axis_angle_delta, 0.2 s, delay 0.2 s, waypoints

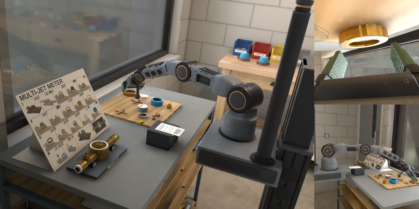R 745 -344 56, 56 -45 -70, 63 78 0, 94. Base. Camera -25 1240 694, 32 -87 -38, -92 -39 10

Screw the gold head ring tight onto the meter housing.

position: 0.3 -0.2 -1.6
